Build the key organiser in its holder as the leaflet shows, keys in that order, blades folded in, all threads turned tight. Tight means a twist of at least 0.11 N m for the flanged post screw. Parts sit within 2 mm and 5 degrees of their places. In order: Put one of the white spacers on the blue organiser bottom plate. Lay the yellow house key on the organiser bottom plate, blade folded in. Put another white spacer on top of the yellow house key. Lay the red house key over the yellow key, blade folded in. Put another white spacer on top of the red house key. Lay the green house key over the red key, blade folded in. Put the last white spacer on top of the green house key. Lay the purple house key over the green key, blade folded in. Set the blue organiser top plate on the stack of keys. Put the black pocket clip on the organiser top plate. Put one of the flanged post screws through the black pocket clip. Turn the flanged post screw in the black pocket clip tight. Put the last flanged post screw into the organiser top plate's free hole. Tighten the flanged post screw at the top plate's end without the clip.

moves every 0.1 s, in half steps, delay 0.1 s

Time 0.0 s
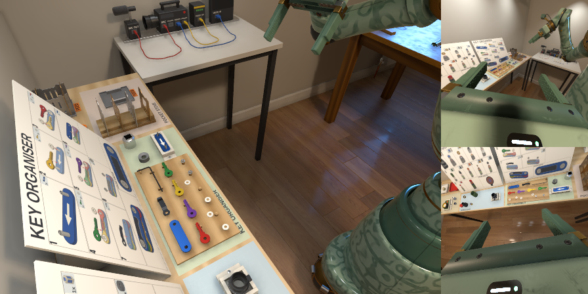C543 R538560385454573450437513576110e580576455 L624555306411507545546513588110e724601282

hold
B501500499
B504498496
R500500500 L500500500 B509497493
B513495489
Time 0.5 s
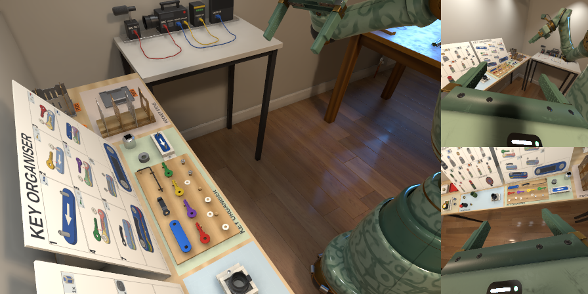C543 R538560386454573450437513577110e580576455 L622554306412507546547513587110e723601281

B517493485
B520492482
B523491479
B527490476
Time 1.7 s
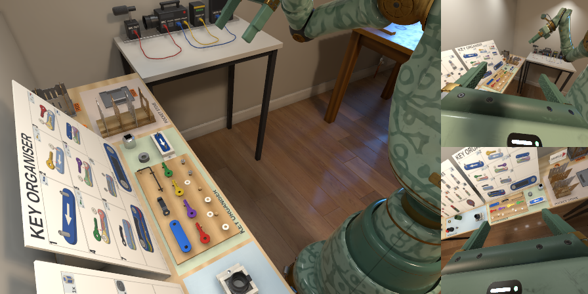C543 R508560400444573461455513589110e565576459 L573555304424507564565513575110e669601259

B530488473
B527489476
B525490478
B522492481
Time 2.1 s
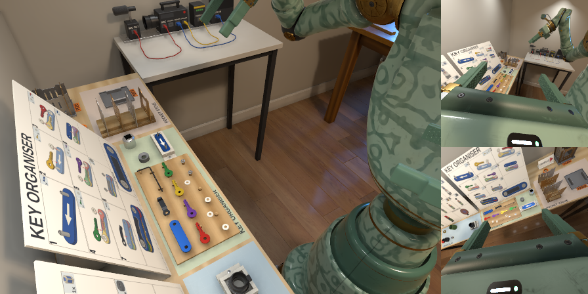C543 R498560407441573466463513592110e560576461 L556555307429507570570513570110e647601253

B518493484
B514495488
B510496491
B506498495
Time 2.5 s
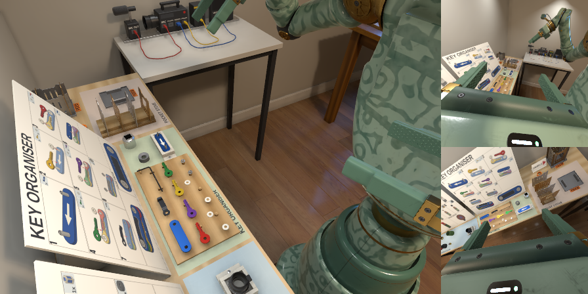C543 R493560412440573469467513593110e557576462 L546555308432507573574513567110e633601251

hold
hold
hold
hold
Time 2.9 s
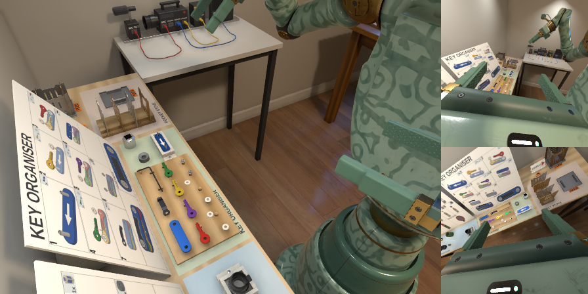C543 R493560412439573469467513594110e556576463 L545555308433507574574513566110e631601250

hold
hold
hold
E505501
E525503
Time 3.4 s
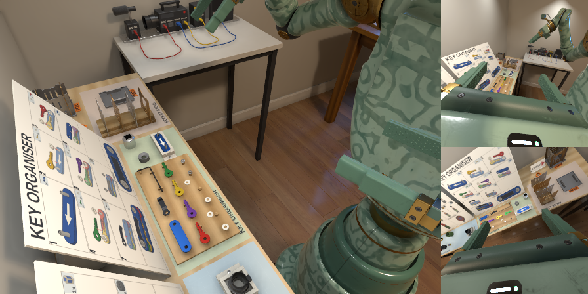C543 R493560412439573469467513594110e556576463 L545555308433507574574513566110e631601250

E551506
E569508
E566508
E544505
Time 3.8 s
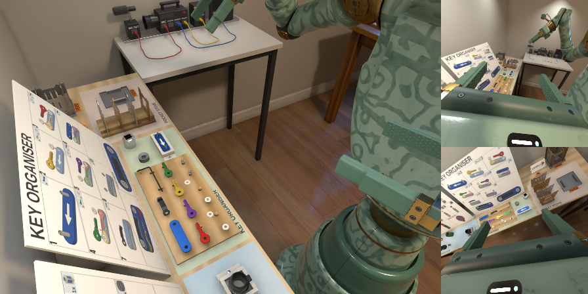C543 R493560412439573469467513594110e556576463 L545555308433507574574513566110e631601250

hold
hold
hold
hold
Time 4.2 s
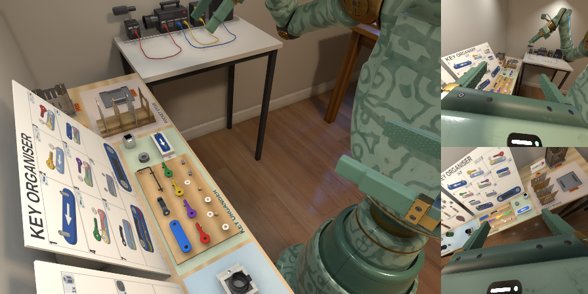C543 R493560412439573469467513594110e556576463 L545555308433507574574513566110e631601250

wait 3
R500502498
R498506496498502498500
R495510492496502494500e494504494
R493516486493504492500e489506491
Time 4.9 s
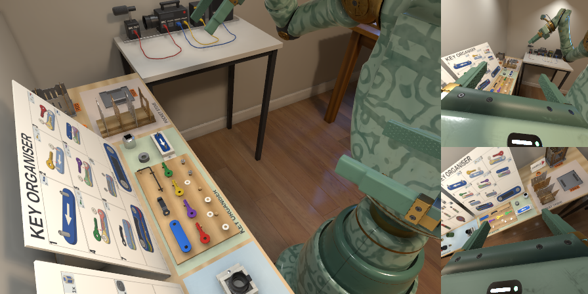C543 R492561411440574469468514594110e556576462 L545555308433507574574513566110e631601250

R491522481493506490500e485510487
R488526477491506489500e481514483
R488530471491506485500e479514482
R487536465491508483500e476514480
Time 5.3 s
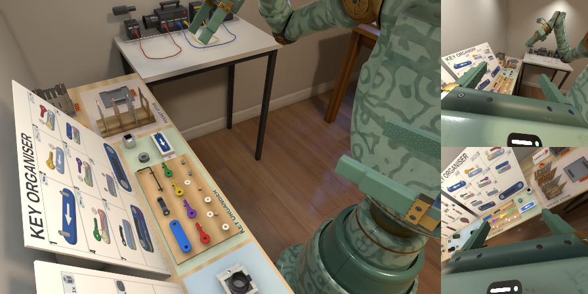C543 R490566407445577466473522594110e553579460 L545555308433507574574513566110e631601250

R487540459491510483500e474516476
R486544451491510483500e472518472
R488544445493510481500e468516468
R490546441495510480500e465516465
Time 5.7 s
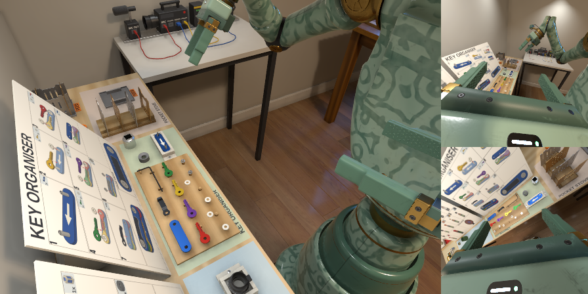C543 R487575397454581465484531594110e547582455 L545555308433507574574513566110e631602250

R493548434497510480500e465516463
R497550430497510480500e463512461
R499548428501510482500e461510459
R503548428505510486500e461508457
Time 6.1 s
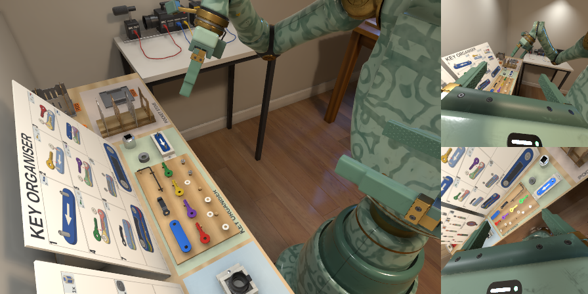C543 R485586382464587466497535594110e539584447 L545555308433507574574513566110e631601250

R505546429507510487500e463504457
R509544431507510489500
R509542435512512493500
R511540439514512497500e461492457
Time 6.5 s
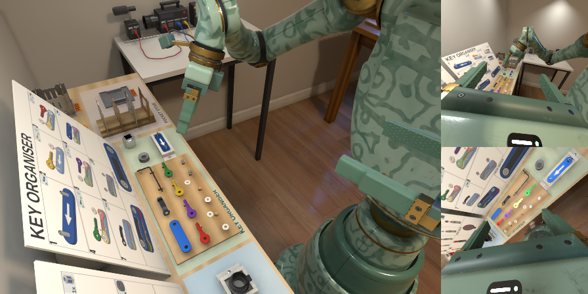C543 R486597367470592475507528596110e530585437 L545555308433507574574513566110e631601251

R512538445514510501500e463488461
R509536453514510505500e465486463
R507534461517510507500e467482462
R506530467517510511500e469480464
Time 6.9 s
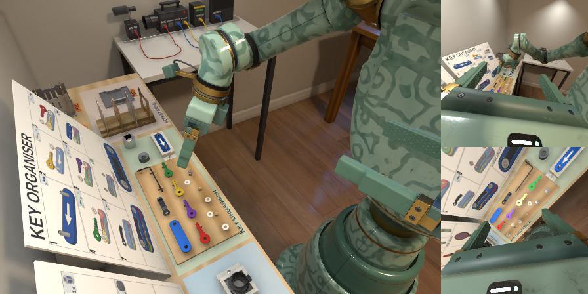C543 R488605356467594489515517597110e522583428 L545555308433507574574513566110e631602250

R504526474515508513500e472480468
R501522482513508515500e474480472
R497518488513508515500e476478476
R493516492511508515500e480478477
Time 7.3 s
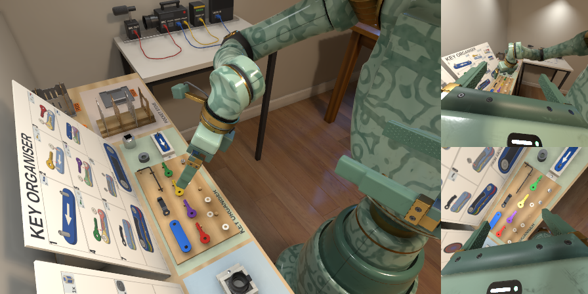C543 R488611351458591503521507598110e515578420 L545555308433507574574513566110e631602250

R494514496511506517500e483480481
R494510498509504517500e485482483
R492506501507504514500e487484487
R492504503507504512500e489486489
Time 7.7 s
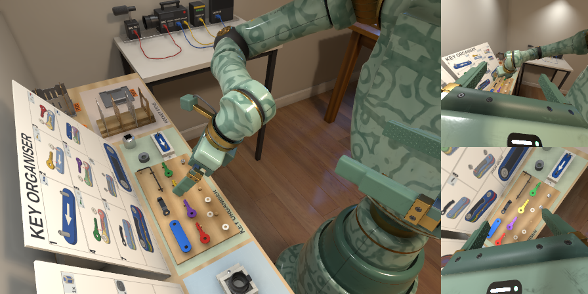C543 R487614350447584512525502597110e511574416 L545555308433507574574513566110e631601250

R494504502505502510500e491488491
R494502502503502508500
hold
R500500500500500502500
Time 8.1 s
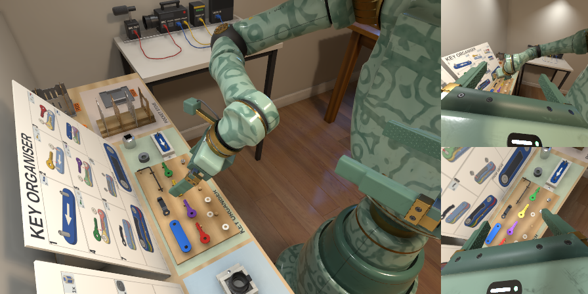C543 R485615350442580516527500596110e509572414 L545555308433507574574513566110e631601250

hold
hold
R506508502
R512518501
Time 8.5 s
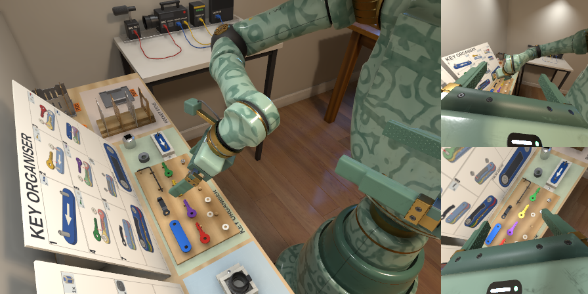C543 R485615350441580516527500596110e509572414 L545555308433507574574513566110e631601250

R520532500
R528546500502500500460
R536556499502498502460
R536556499500498502460
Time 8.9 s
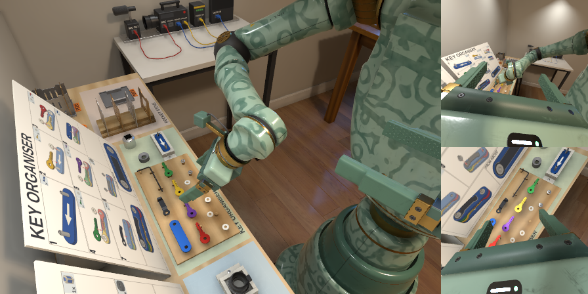C543 R490624350441579516527500596083e511575413 L545555308433507574574513566110e631601250

R528550502500500500460
R520540502500500500467
R512526501
R506512500
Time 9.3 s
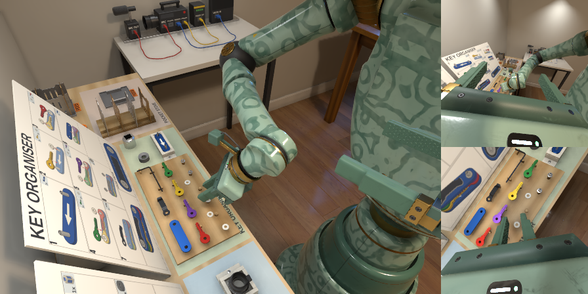C543 R496634350441579516526500597026e515581412 L545555308433507574574513566110e631601250

R502504500
hold
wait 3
R500502500
R500508500
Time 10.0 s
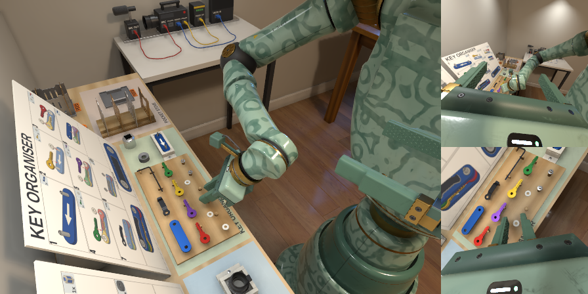C543 R496635350441579516526500597026e515582412 L545555308433507574574513566110e631601250

R502512502
R502514502
R502510500
R502506500
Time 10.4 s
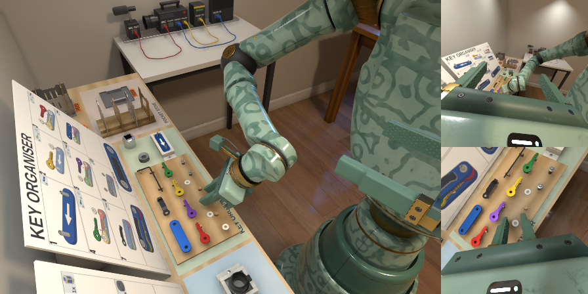C543 R496637350441579516526500597026e516582412 L545555308433507574574513566110e631601250

hold
R500500500
R500500500500500500484
hold
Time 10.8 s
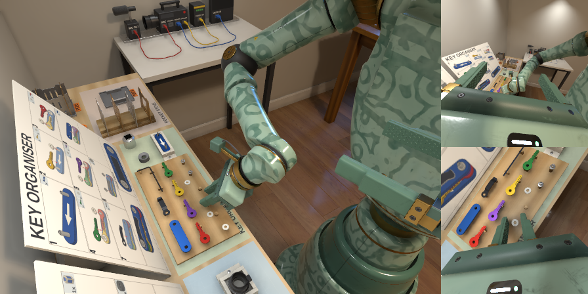C543 R496638350441579516526500597026e516583412 L545555308433507574574513566110e631601250

hold
hold
hold
R500496500500500500496
R500490502500500500504e494490500
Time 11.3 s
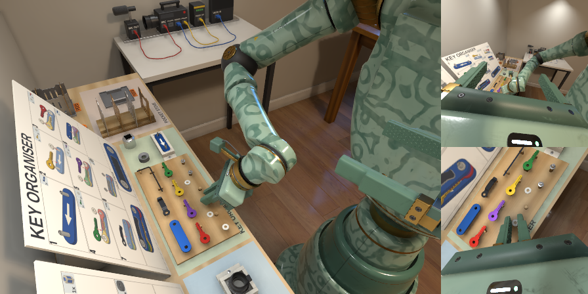C543 R496638350441579516526500597013e516583412 L545555308433507574574513566110e631601250

R496482506
R493476515
R480472532
R470472550
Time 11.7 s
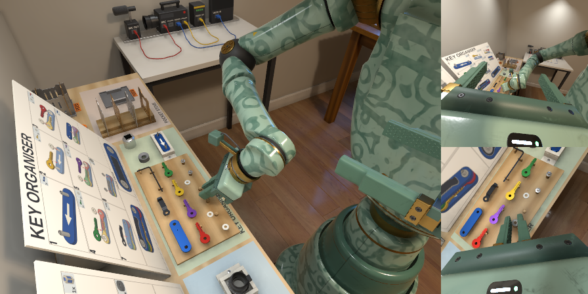C543 R495634353441579516526500597013e515580414 L545555308433507574574513566110e631601250

R459474569
R452476580
R448478584
R448482584
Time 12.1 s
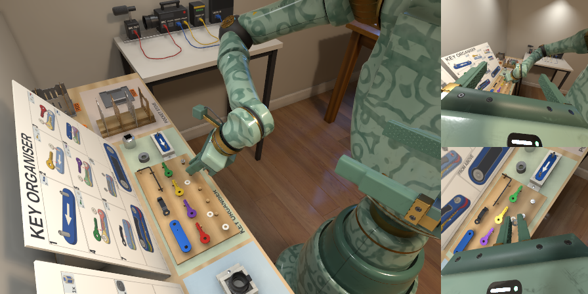C543 R485629368441579516526500597013e514571428 L545555308433507574574513566110e631601251

R450488584
R448494586
R448500586
R450504586
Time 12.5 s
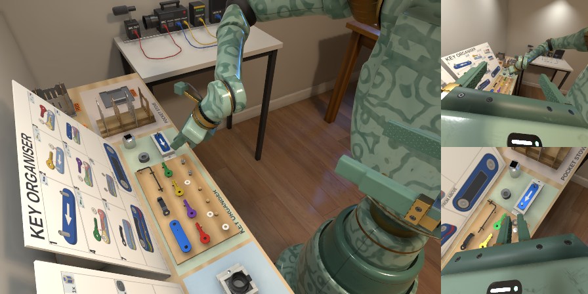C543 R474627387441579516526500596013e519561444 L545555308433507574574513566110e631601250

R454506578
R461508567
R474510548
R484512529
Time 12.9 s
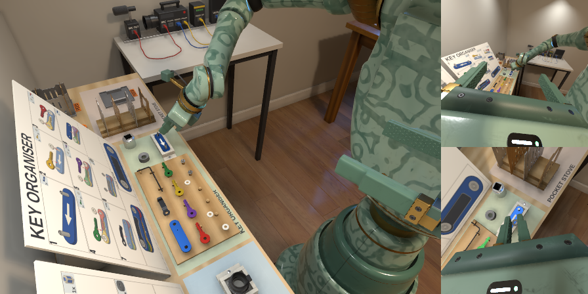C543 R464629403441579516526500596013e524554452 L545555308433507574574513566110e631601250

R493512513
R498508504
hold
hold
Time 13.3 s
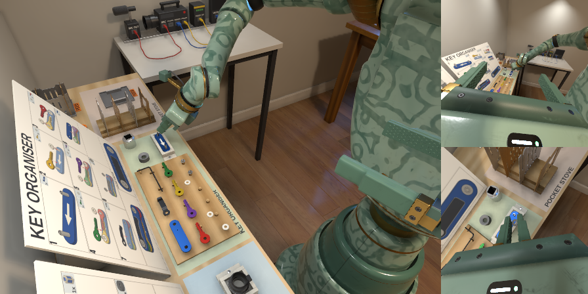C543 R463631405441579516526500596013e524553453 L545555308433507574574513566110e631601250

hold
R494500500
R488502503
R482504503
R480504503
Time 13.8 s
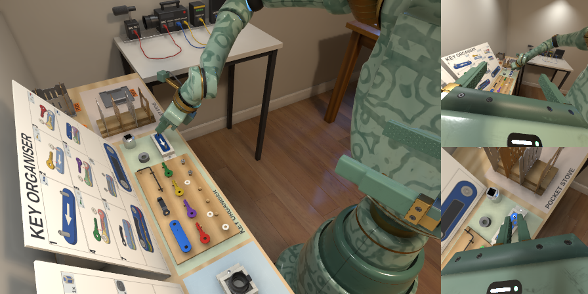C543 R461632406441579516526500596013e524553453 L545555308433507574574513566110e631601250

R484504503
R490504503
R496504500
R498504500
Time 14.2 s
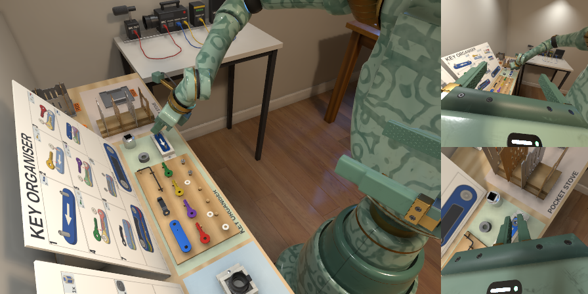C543 R458633406441579516526500596013e523554452 L545555308433507574574513566110e631601250

R500504500
R502504500
R502504500
R500504500
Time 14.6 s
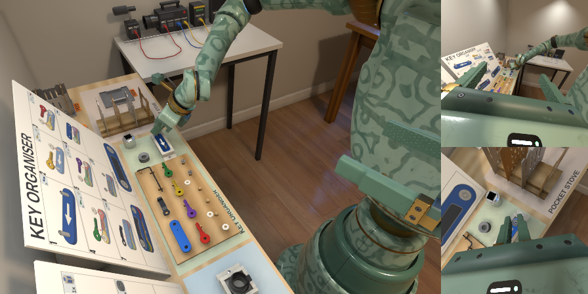C543 R458634406441579516526500596013e523555452 L545555308433507574574513566110e631601250

R500506500
R502508500
R502510500
R500510500
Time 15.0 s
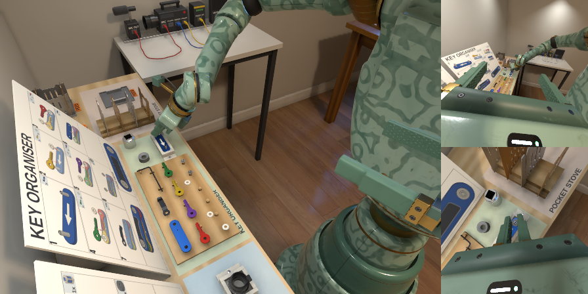C543 R458636406441579516526500596013e523556451 L545555308433507574574513566110e631601250

R500506500
hold
hold
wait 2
R500500502500500500510
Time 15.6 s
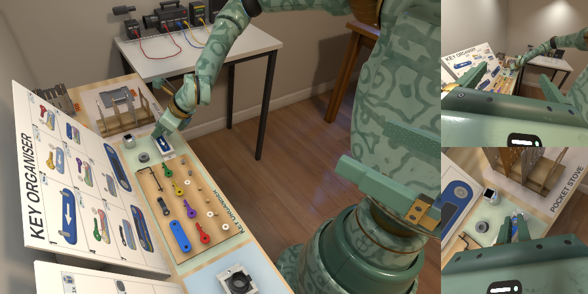C543 R458637406441579516526500596013e523556451 L545555308433507574574513566110e631601250

R500500502500500500508
hold
hold
R502496500
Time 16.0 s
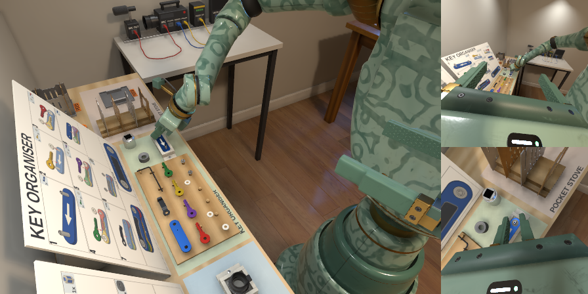C543 R458637406441579516526500596021e523556451 L545555308433507574574513566110e631601250

R502492500
R500484498
R502476494
R507474481500504500500
